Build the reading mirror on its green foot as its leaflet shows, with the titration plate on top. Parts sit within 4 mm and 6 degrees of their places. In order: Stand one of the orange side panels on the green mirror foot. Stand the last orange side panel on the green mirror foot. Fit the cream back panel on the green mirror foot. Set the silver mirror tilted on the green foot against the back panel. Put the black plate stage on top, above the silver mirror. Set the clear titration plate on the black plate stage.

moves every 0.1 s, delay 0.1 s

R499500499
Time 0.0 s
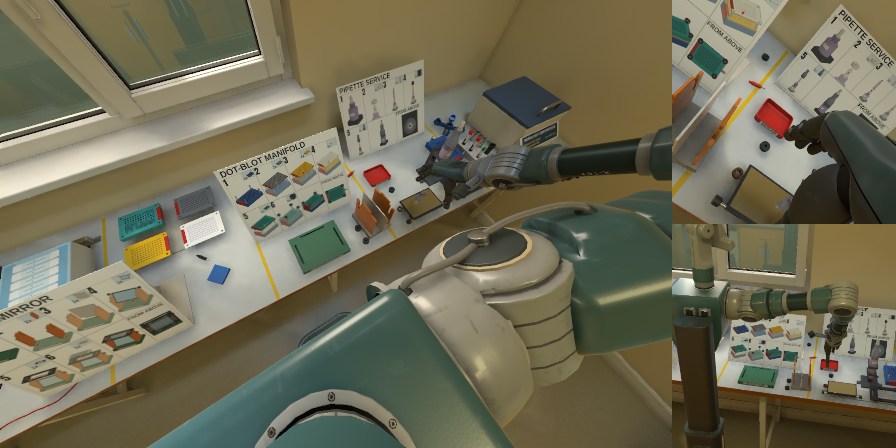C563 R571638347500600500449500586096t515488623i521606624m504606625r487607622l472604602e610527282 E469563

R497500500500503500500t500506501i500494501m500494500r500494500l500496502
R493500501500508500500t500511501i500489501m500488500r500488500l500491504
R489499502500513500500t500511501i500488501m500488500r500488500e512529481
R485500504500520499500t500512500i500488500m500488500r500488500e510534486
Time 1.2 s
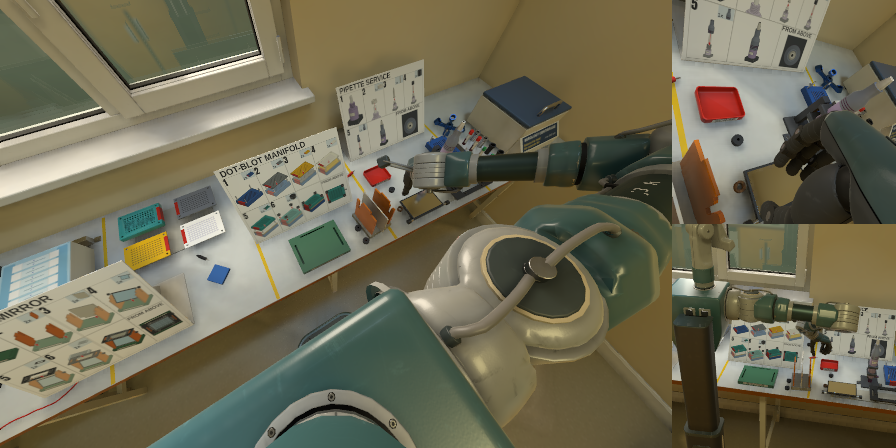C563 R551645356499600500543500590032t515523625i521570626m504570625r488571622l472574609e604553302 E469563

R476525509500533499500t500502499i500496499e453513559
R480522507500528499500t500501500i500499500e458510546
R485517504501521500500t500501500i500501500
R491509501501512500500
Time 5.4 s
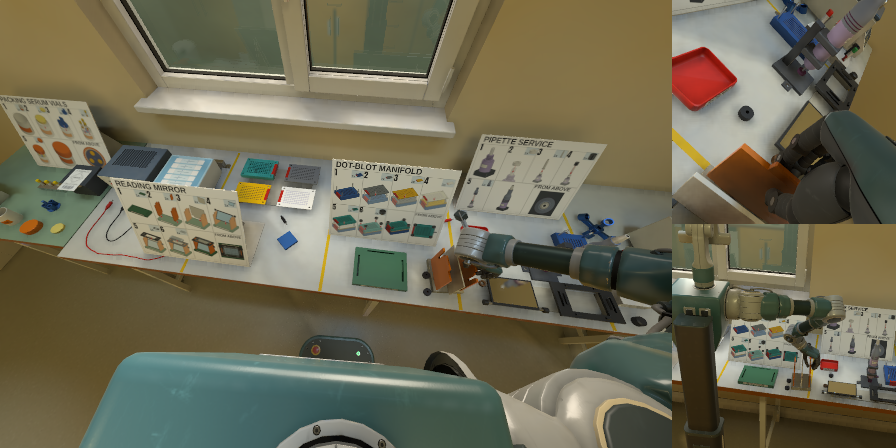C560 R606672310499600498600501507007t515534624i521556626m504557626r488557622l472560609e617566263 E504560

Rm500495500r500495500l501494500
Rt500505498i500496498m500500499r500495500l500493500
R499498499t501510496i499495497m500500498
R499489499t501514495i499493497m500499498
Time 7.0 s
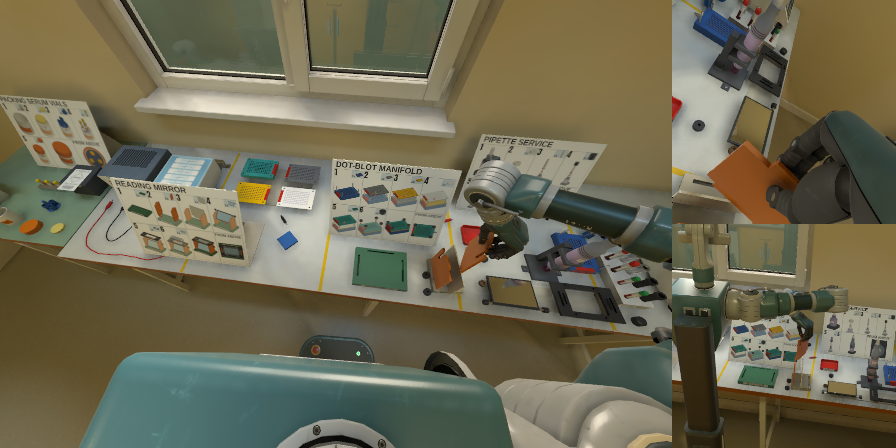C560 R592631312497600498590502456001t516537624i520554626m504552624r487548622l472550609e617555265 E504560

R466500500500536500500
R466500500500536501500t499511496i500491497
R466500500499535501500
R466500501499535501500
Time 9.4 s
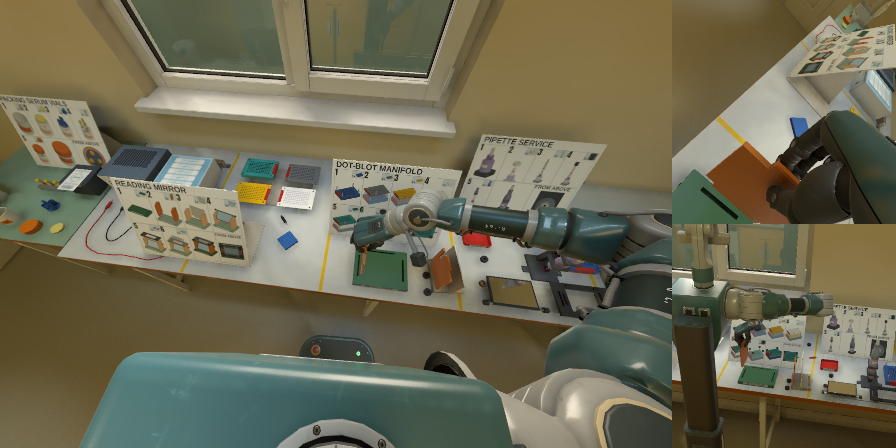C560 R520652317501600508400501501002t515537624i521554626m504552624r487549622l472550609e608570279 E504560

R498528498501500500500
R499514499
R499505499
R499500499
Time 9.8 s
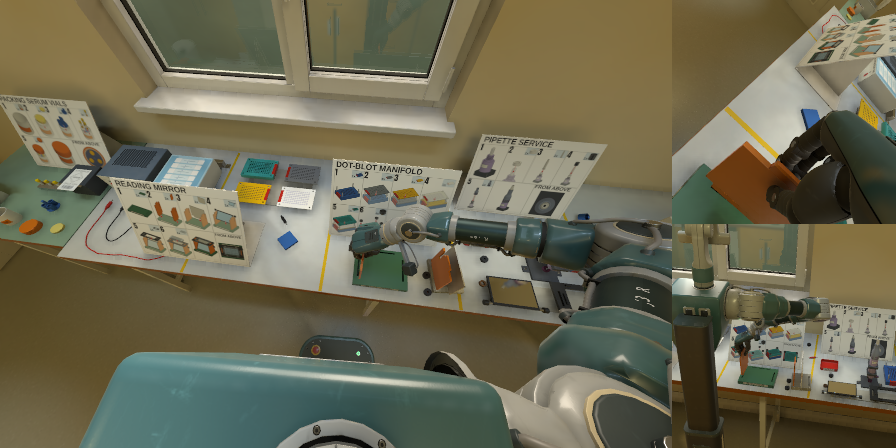C560 R520662316501600508400501502002t515537624i521554626m504552624r487549622l472550609e605576280 E504560

hold
hold
hold
R498503501501498501500
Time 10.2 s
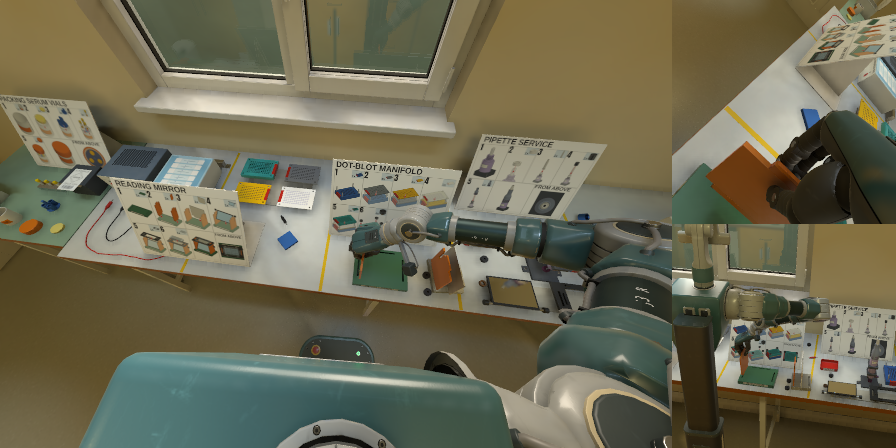C560 R519662316501600508400501502002t515537624i521554626m504552624r487549622l472550609e605576280 E504560

R497507503501496501500e496502504
R497509503501496501500e495503505
R497508503501497501500
R498507500500498501500t498511496i499490496m500499500
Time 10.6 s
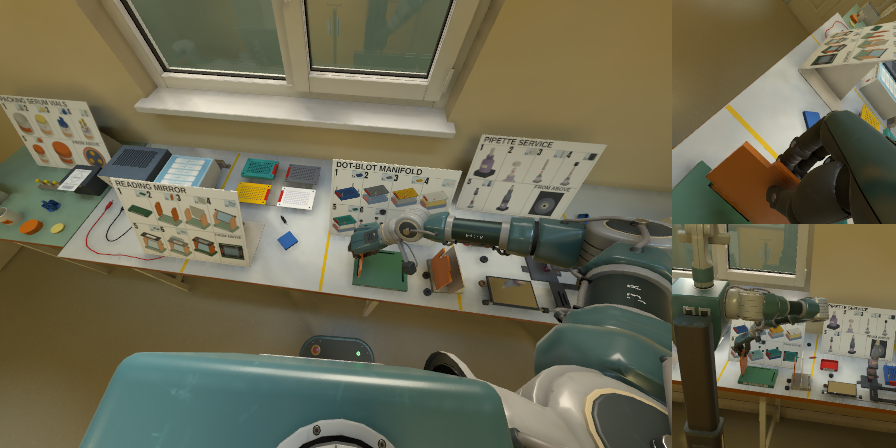C560 R519665318499600510400499497002t515537624i521554626m504552624r487549622l472550609e604577281 E504560

R498505499
R499504498
R499504499
R499503498
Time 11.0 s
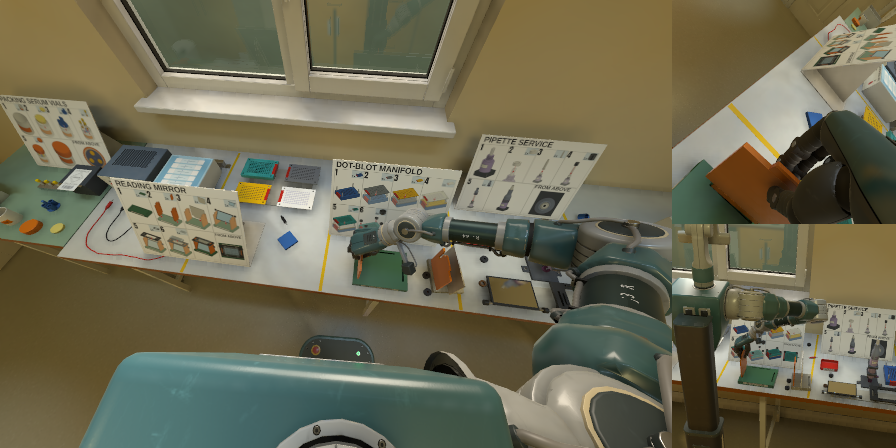C560 R519667318498600509400498496002t515537624i520554626m504552625r487549622l472550609e603579282 E504560

R498502498498500500500
R499503502495500500500
R500504506492500501500
R500505506494500501500
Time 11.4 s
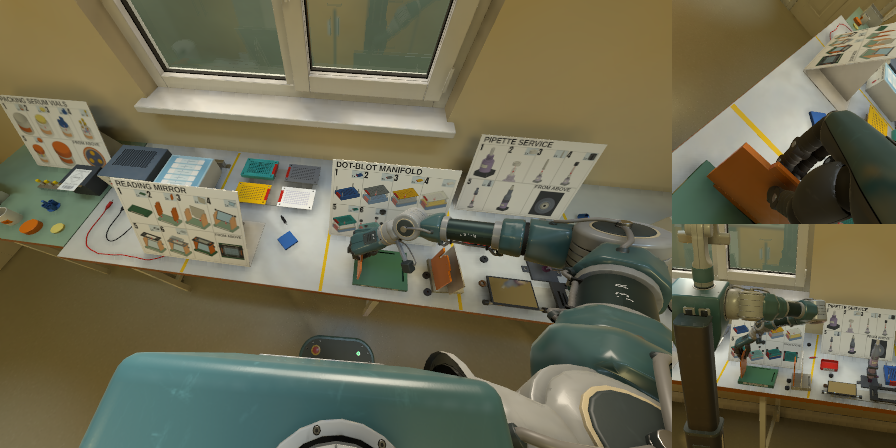C560 R519669319498600505400498496002t515537624i520554626m504552624r487549622l472550609e602580283 E504560

R499505503
R498504500
R499503499
hold
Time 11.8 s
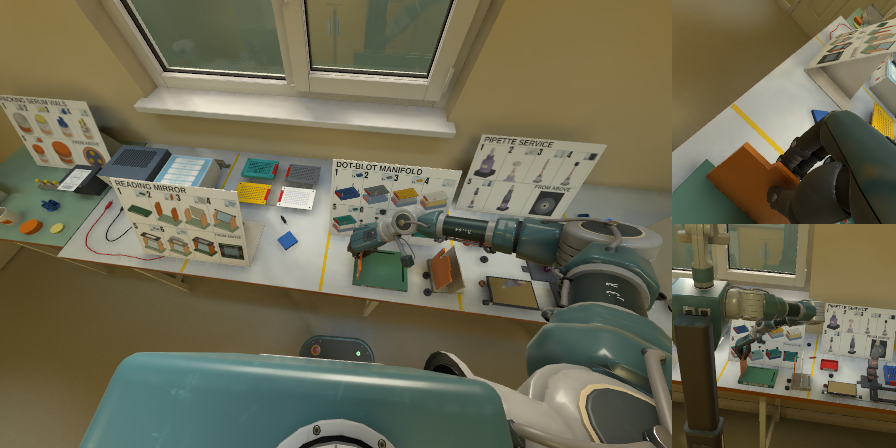C560 R519671320497600501400497496002t515537624i520554626m504552625r487549622l472550609e600582283 E504560

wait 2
Rt500506498i500495498r501499499
R499499499t501500500i500499500m500499500r500499500
Rt500499500i500501500m500501500r500501500l500501500
Rt500499500i500502500m500502500r500502500l500502500
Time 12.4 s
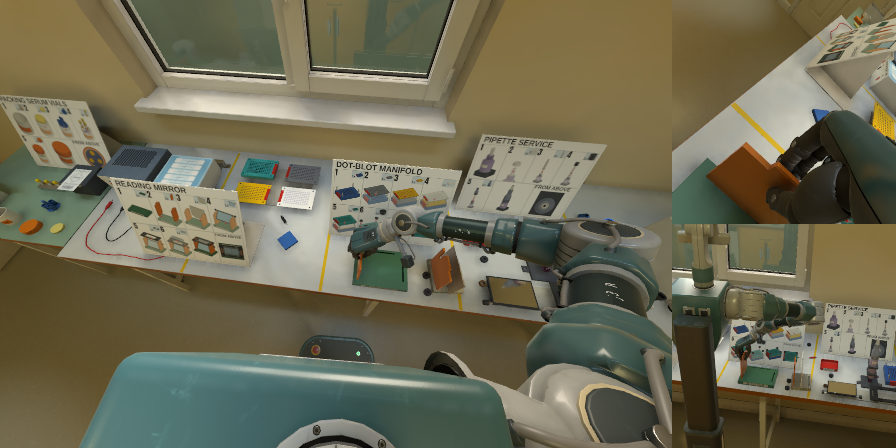C560 R519672320497600501400497496003t515535624i520555626m504552625r487549622l472550609e600582283 E504560

R499499499t499498500i500502500m500503500r500503500l500503500
Rt499498500i500503500m500504500r500503500l500504500
Rt500492500i500510499m500511500r500513501l499511500
Rt500493500m500511500r501510500l500512500
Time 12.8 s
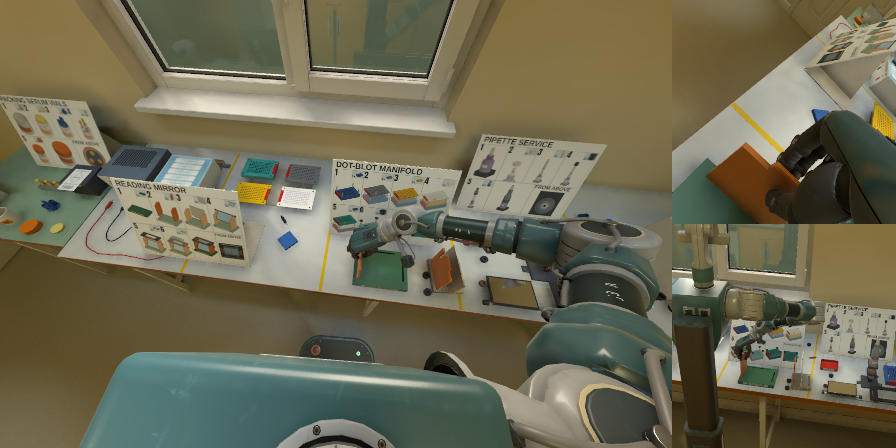C560 R519671320497600501400497496009t515533624i520558626m504556624r487553622l472554609e600582283 E504560

Rt500496500m500508501r501507499
Ri501503500r500506499l501507500
R499493499
R499484499
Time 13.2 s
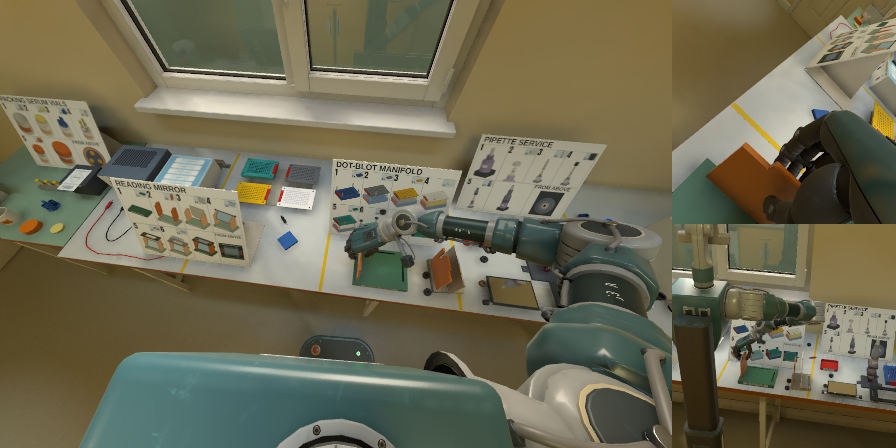C560 R519671320497600501400497496024t515527624i521566625m504566625r488564621l472567609e600582283 E504560

R499474499t500498500i500502500m500502500r500504500l500503500
R499468498500501499500
R513471496
R533479494499500499500e522481478
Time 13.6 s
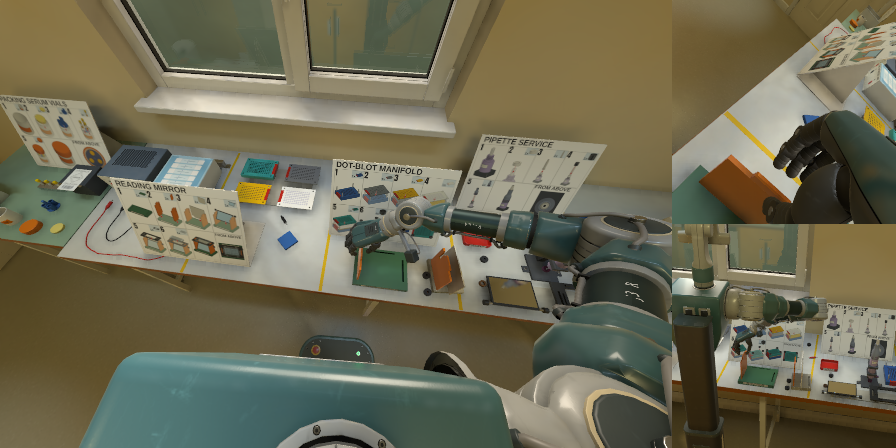C560 R521659319498600501400498497028t515526624i521568625m504568625r488569621l472570609e605575282 E504560

R552488491e526484467
R561494490500499500500e526486461
R564498489500498499500
R564499490
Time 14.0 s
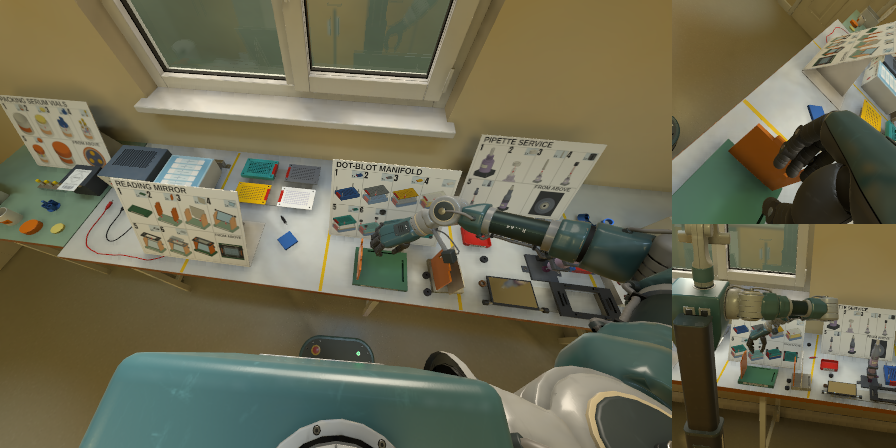C560 R544656316498600501400498495028t515525624i521568625m504568625r488569621l472570609e615569267 E504560

R564500490499499499500
R564500490499499499500
R562501490
R557501491500498499500
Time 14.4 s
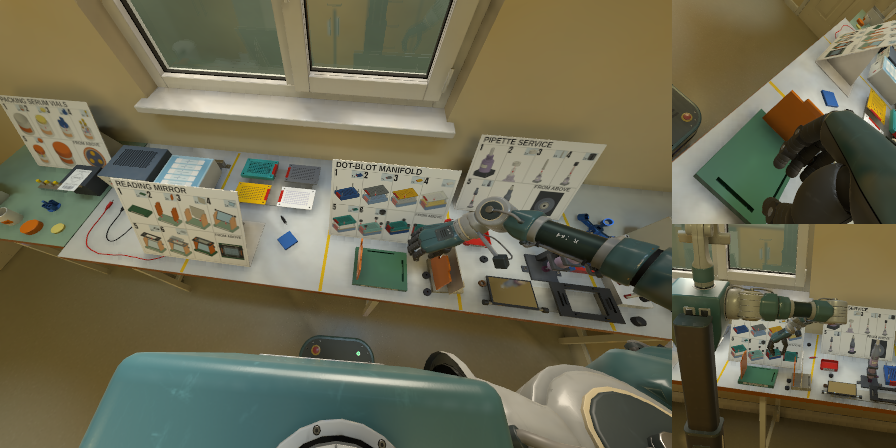C560 R567656312499600500400499494028t515525624i521568625m504568625r488569621l472570609e619566257 E504560

R546501493
R532501495
R518501497
R507501498
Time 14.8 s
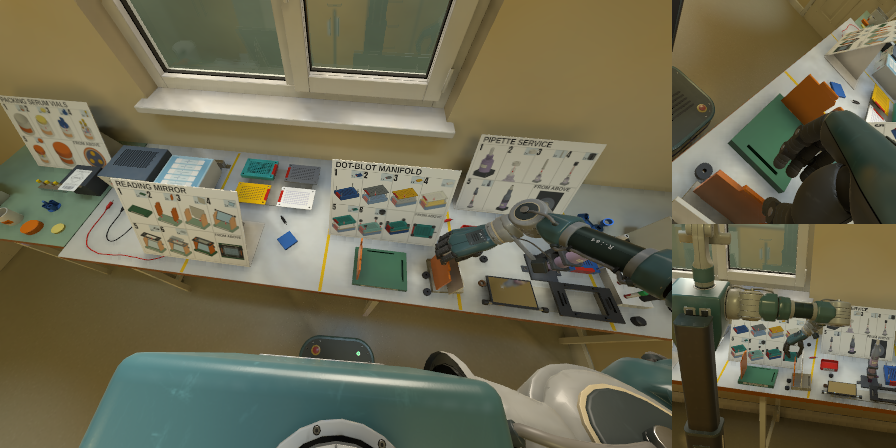C560 R585657310500600501400500493028t515525624i521568625m504568625r488569621l472570609e621564250 E504560

hold
hold
R498500499
R498507500
R498514501500500499500
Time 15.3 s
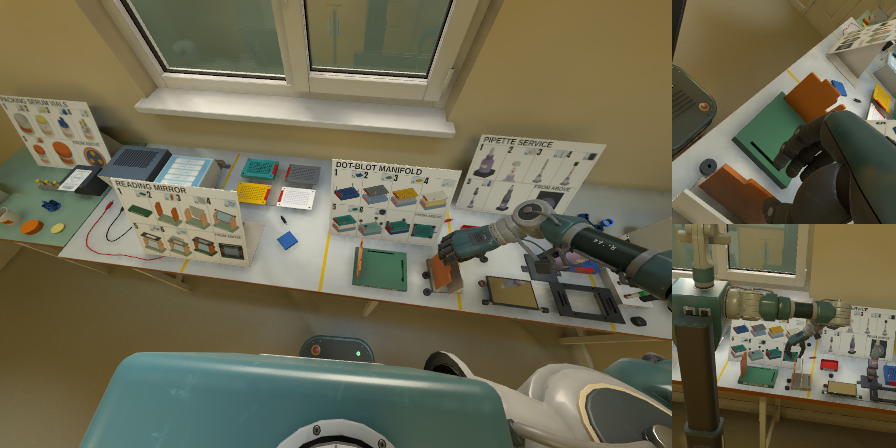C560 R586657310500600500400500493028t515525624i521568625m504568625r488569621l472570609e621564250 E504560

R498518501
R499517501t500503500i500499500m500497500r500498500l500497500
R499517499t500505500i500497500m500495500r500496500l500495500
R499517499i500497500m500495500r500496500l500495500
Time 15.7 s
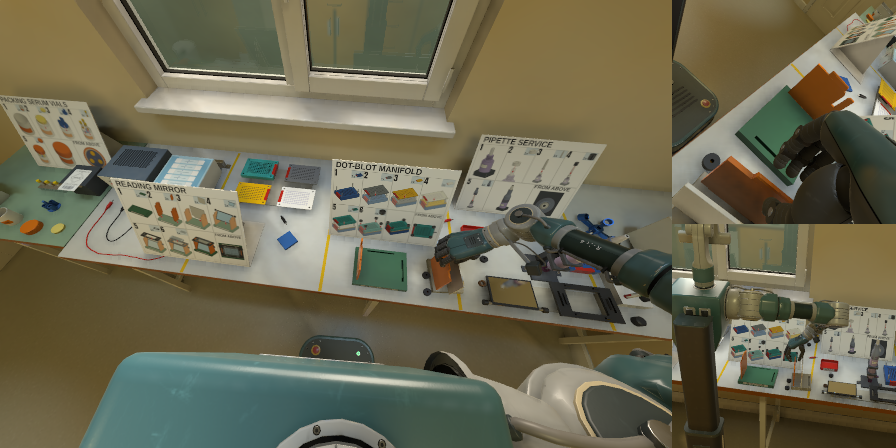C560 R586664310501600500400501492027t515526624i521568625m504568625r488569621l472570609e620567253 E504560

R498515499t500504500i500496500m500495500r500496500l500495500
R498513499t500503500i500496500m500495500r500496500l500494500
R499508499t500503500i500496500m500494500r500496500l500494500
Rt500503500i500496500m500494499r500496500l500494500e499500504
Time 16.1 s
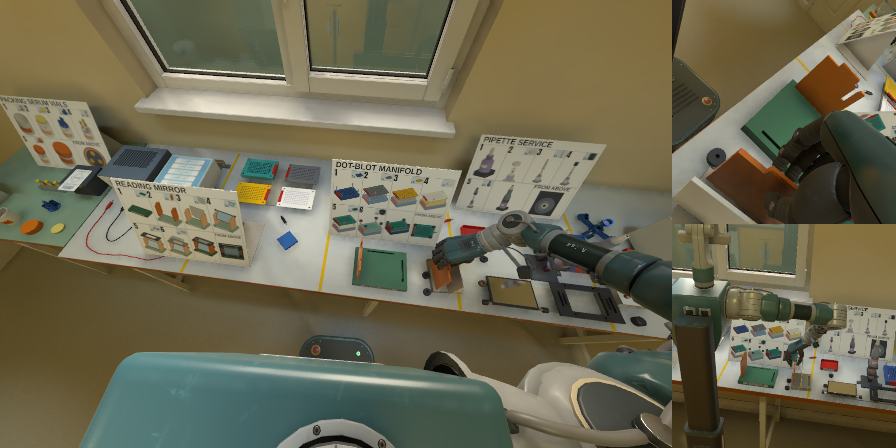C560 R586671310501600500400501493015t515532624i521563625m504560626r488563621l472562609e618571255 E504560

Rt500504500i500496500m500494499r500496500l501494500
Rt500504500i500496500m500495500r500496500l501494500
Rt500504500i500496500m500496500r500496500
Rt500500501i500496500m501500500r500496500
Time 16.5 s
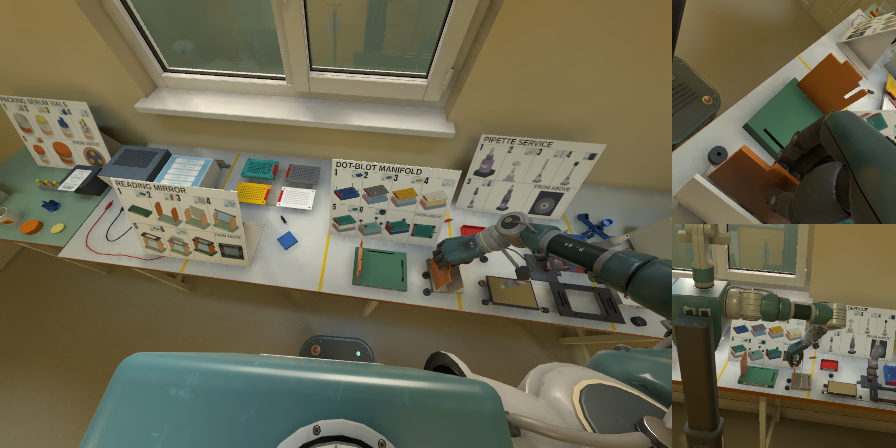C560 R586671310501600500400501493006t515535624i521559625m503554625r488558621l473555610e618570256 E504560

R499498499t500499500i500496500r500496500
R499490499i500496500r500496500
R499480499t500504499i500499500r500495500l500498500
R499470499t501510498i500498499m500498500
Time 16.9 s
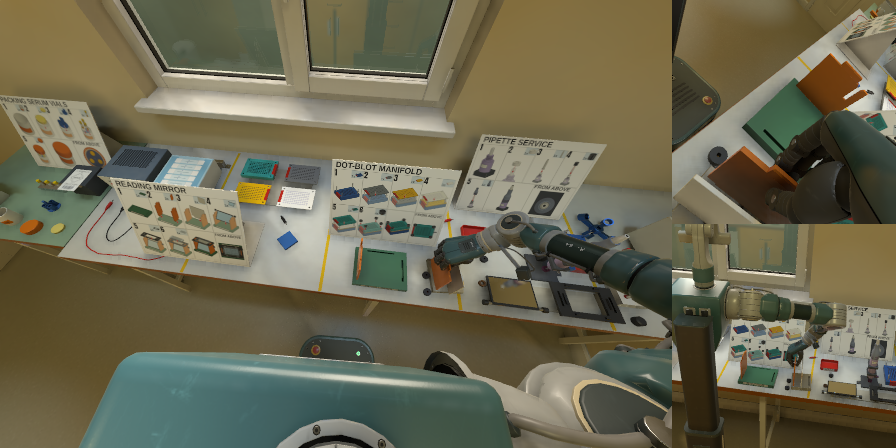C560 R586669310501600500400501492005t515534625i521554626m504554625r487553621l473553609e619568254 E504560

R499463499t501514496i499496498m500497499
R499453499t501515495i499493497m500496498r500498499
R497445499t501513496
R491440500500501500500i500491497m500496498
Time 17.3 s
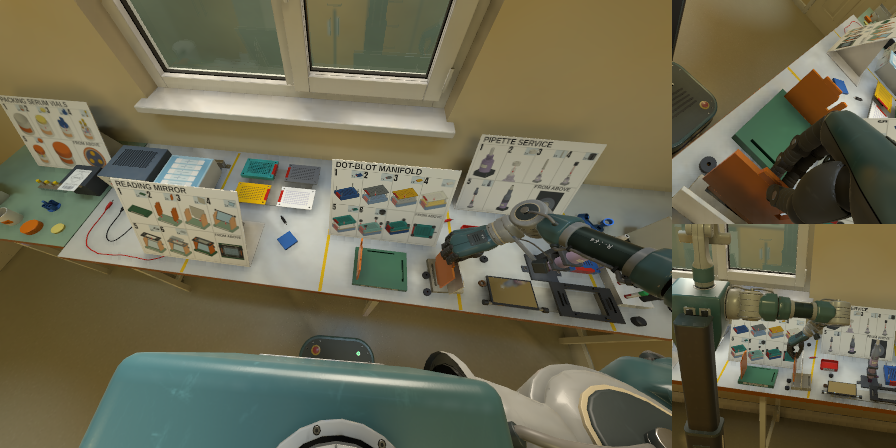C560 R586653310501600501400501493001t515538624i521556626m504553625r487550621l473551609e621561247 E504560

R481443500501502500500t500513496
R463460501503504500500
R448482501504505500500
R445508502504505500500
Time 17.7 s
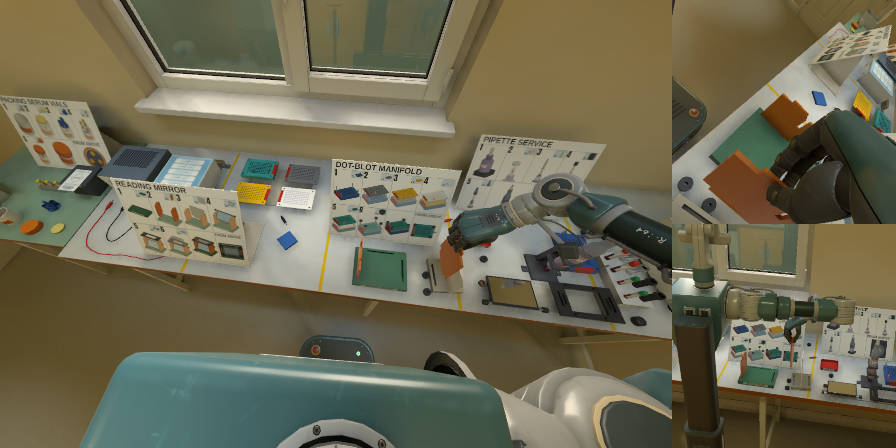C560 R578634311501600503400501495001t515538625i521555626m504553625r487550621l473551609e622557243 E504560

R454527502504504500500
R468541501503503500500e495513521
R481547499
R491549499501501500500
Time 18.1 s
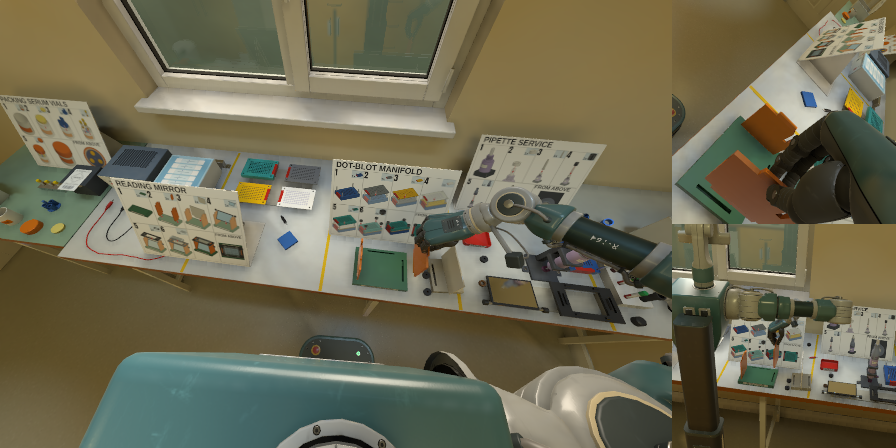C560 R560643312502600507400501501001t515538625i521555626m504553625r487550621l473551609e622561249 E504560

R496547498
R498537498
R499526498
R499513498
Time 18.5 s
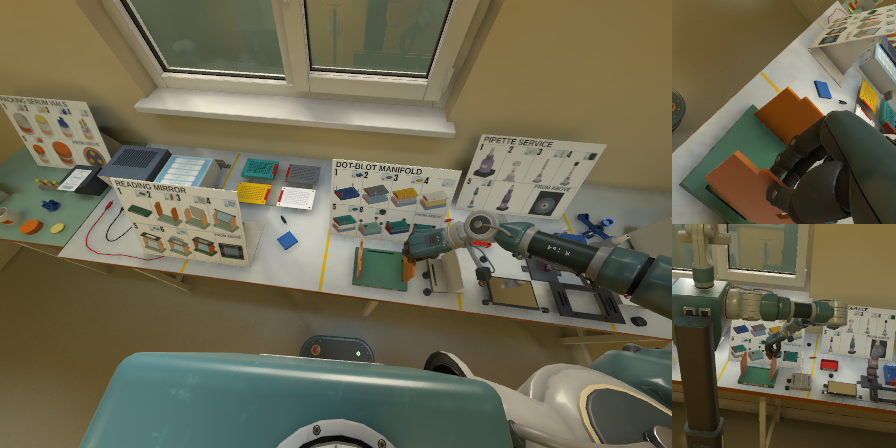C560 R558662312501600508400501502001t515538625i521555626m504553625r487550621l473551609e618569257 E504560

R499506498
hold
hold
hold
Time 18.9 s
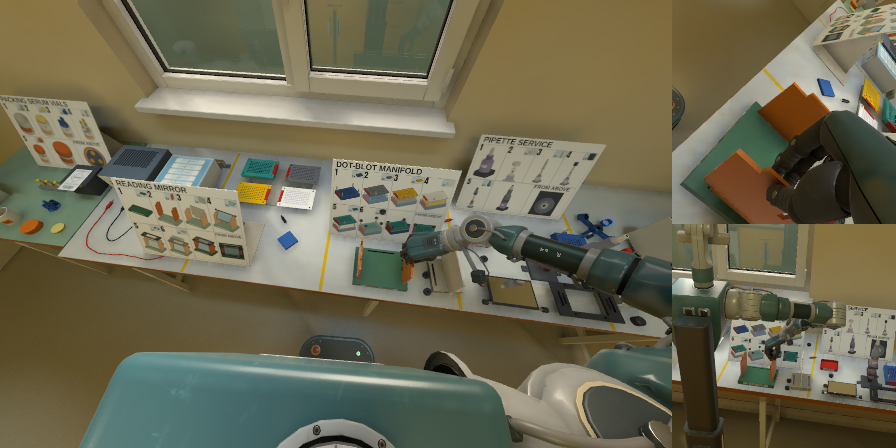C560 R558664313501600508400501502001t515538625i521555626m504553625r487550621l473551609e619569257 E504560

R501501499500497501500
R502498499501495502500
R501500499501496501500
R499501499500498500500
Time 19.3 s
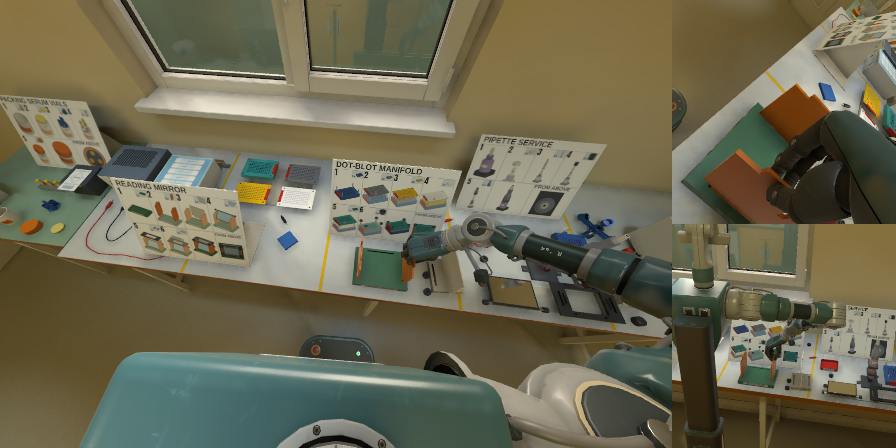C560 R558664312499600509400500498001t515538625i521555626m504553625r487550621l473551609e618570257 E504560

R498503498t499513496
R499503498
R499503498499500500500
R500504499498500500500
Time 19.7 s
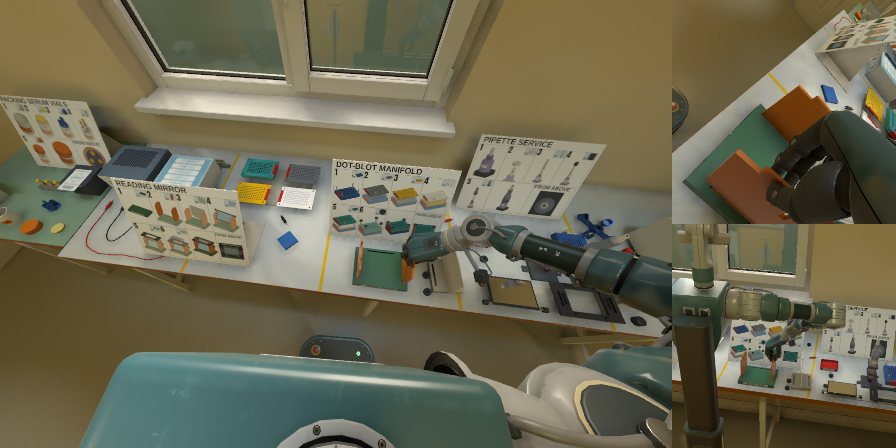C560 R558665312499600509400500497001t515538625i521555626m504553625r487550621l473551609e618570257 E504560

R500505504495500500500
R501506509493500501500
R500507510494500501500
R501509507
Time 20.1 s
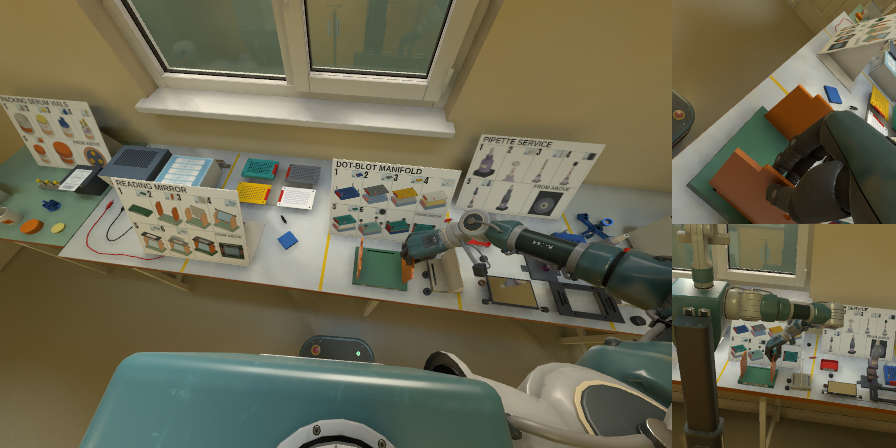C560 R559666314498600501400498497001t516538625i521555626m504553625r487550621l473551609e617572261 E504560

R500508502
R500507500t497513495i499491496m500497499
hold
hold
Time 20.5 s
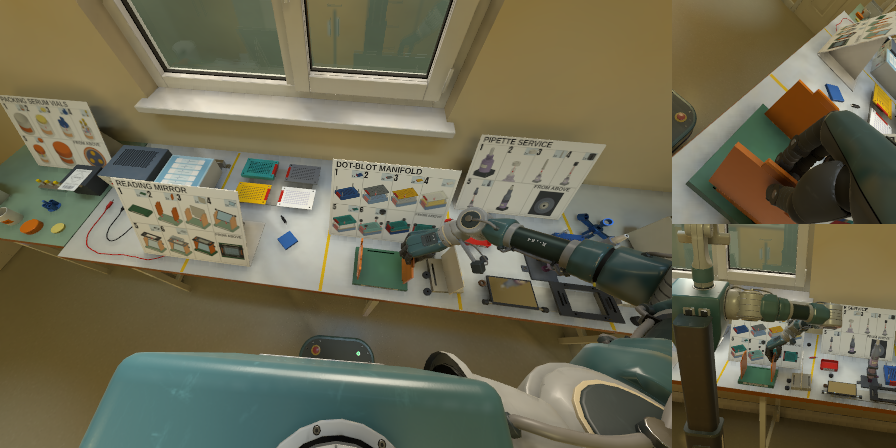C560 R559668315498600500400498497001t516538625i521555625m504553625r487550621l473551609e616573263 E504560

hold
R500503500
R500502499
R500502498
R499502497
R499503498498500500500
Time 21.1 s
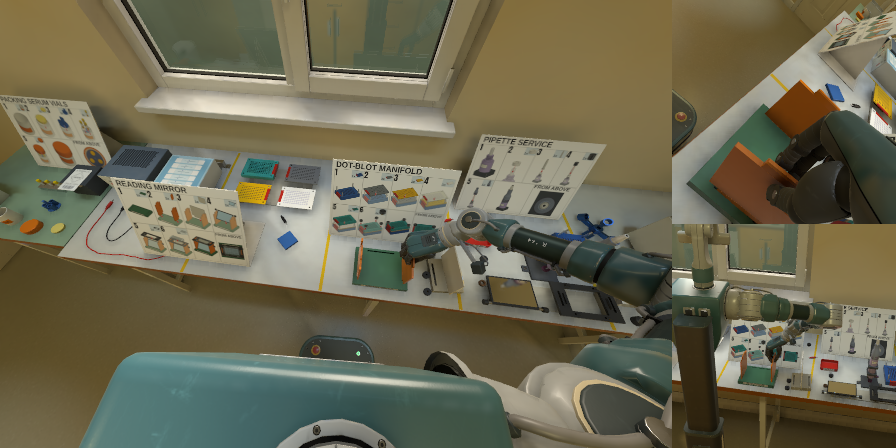C560 R559668314498600500400498497001t516538624i521555625m504553625r487550621l473551609e616573262 E504560

R500503501496500500500
R500505506494500500500t496512496r501498499
R501507509493500501500
R501508509494500500500
